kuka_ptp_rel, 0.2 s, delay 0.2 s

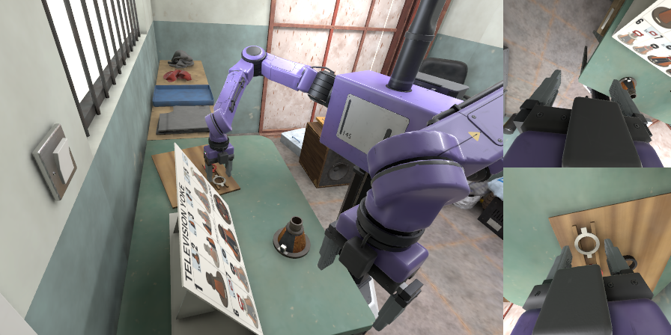R joints 114 64 48 112 -65 -80 -20, 457 -309 44, 0 0 -100, 100 -8 0, 64. L joints 152 18 10 84 3 -85 32, 550 300 281, 0 0 -100, 0 -100 0, 94. Torso joints 724. Base. Camera 813 385 638, -48 -66 -58, -84 54 7

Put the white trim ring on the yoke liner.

R: PTP_REL {A1 -0.11, A2 -0.20, A3 -0.11, A4 -0.10, A5 -0.12, A6 0.29, A7 -0.01}
